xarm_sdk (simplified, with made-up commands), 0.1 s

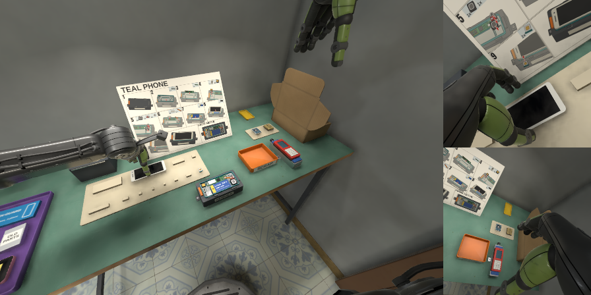R 421 -255 419, 0 0 -100, 100 0 0, 96, tips 15 -12 123, 21 106 124, 4 106 125, -13 107 122, -28 104 102. L 534 200 45, 0 -1 -100, -95 -30 0, 72, tips 15 -4 124, 24 -91 126, 6 -90 126, -10 -40 66, -21 -39 59. Base. Head -10 42. Camera 104 -14 486, 73 -12 -67, -17 -99 0
right.set_servo_cartesian([420.8, -255.1, 419.3, -179.9, -0.1, 90.0])
right.set_gripper_position(850)
right.move_thumb(15.0, -12.0, 123.1)
right.move_index(21.1, 105.6, 124.2)
right.move_middle(3.9, 106.3, 125.3)
right.move_ring(-12.5, 106.7, 121.6)
right.move_little(-28.1, 104.4, 102.2)
left.set_servo_cartesian([534.2, 199.9, 45.3, -179.9, -0.4, -72.7])
left.set_gripper_position(635)
left.move_thumb(14.8, -3.7, 124.5)
left.move_index(23.5, -90.6, 125.5)
left.move_middle(5.9, -90.2, 125.6)
left.move_ring(-9.8, -40.2, 66.5)
left.move_little(-21.4, -38.9, 59.3)
base.move(0.0, 0.0, 0.0)
head.move(-9.5, 42.2)

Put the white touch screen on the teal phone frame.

right.set_servo_cartesian([420.9, -255.0, 419.2, -179.9, -0.1, 90.0])
left.set_servo_cartesian([534.2, 199.9, 43.2, -179.9, -0.4, -72.7])
left.set_gripper_position(637)
left.move_thumb(14.9, -3.5, 124.5)
left.move_index(23.8, -91.2, 125.5)
left.move_middle(6.0, -89.5, 125.6)
left.move_ring(-9.8, -40.2, 66.7)
left.move_little(-21.0, -39.0, 58.8)
base.move(0.0, 0.1, 0.0)
